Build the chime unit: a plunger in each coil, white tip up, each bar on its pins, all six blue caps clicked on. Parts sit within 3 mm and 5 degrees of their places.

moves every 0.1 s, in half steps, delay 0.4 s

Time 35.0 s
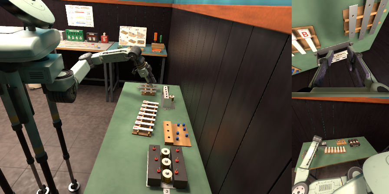C529 R513626517548586516514474595039e401600532

R498552518492494497500
R500532504
R500514500500500500500
hold
hold
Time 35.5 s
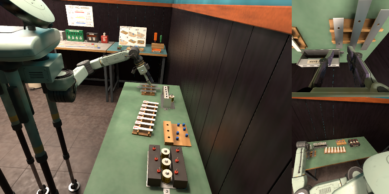C529 R511635537550587499503499600039e396613534

hold
R497508494
R493518487500502500500
R493528489
R497530494
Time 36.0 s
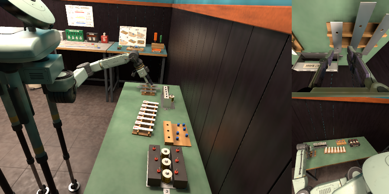C529 R511640538550587499503500600039e395616534

R498528496
R500524496
R500516500
R500508502
hold
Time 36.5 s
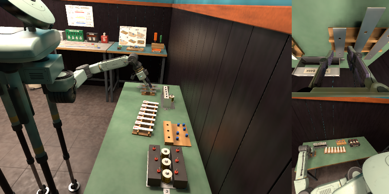C529 R510645535550587498503500600039e394620533

R500500500
R500500500500500500461
hold
hold
hold
hold
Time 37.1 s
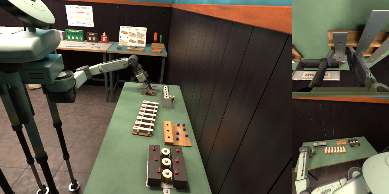C529 R510648535550587498503500600039e393622533

hold
hold
hold
R500482500e500484500
R500460498e500468502
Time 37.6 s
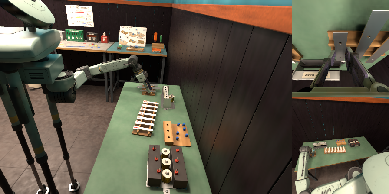C529 R510648535550587498503500600027e393622533

R501430488
R501416472
R506418446
R507438420e522456498
R509466400e520468498
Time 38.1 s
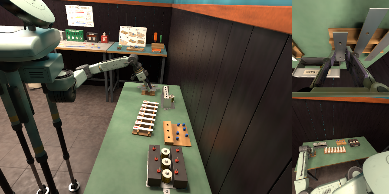C529 R510644535550587498503500600027e393619533

R510486388e522478498
R510498384e530482497
R510502384e537480496
R510500384e547480493
R511500378e555476490
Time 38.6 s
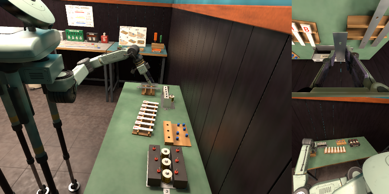C529 R511627519550587499503500600027e398608533

R510500384e560474486
R511500380e568472481
R511498382e571470477
R508500384e573470472
R509500382e580466462
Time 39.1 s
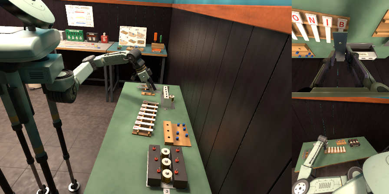C529 R514627489550587499503500600027e409602532

R510500384e581466456
R510500386e584470449
R511500382e585468441
R511500382e584468432
R511498382e580472426
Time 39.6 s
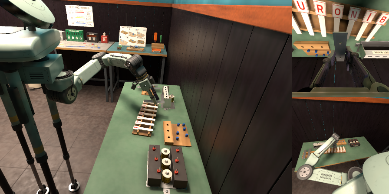C529 R517627457550587499503500600027e429593525

R509498382e577476420
R508500384e574480413
R509500382e576498410
R510500384e574516405
R511500382
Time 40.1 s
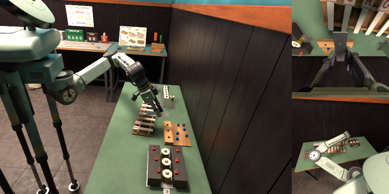C529 R520627427550587499503500600027e451585508

R510500384
R509498382e544492392
R508500384e534492391
R510502384e526494392
R510504388
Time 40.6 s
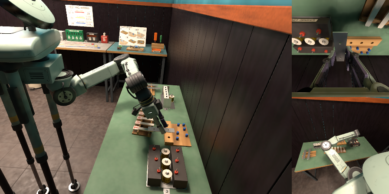C529 R523627396550587499503500600027e471584484

R508510402
R506520424
R505524456
R504524484e503508486
R502516500
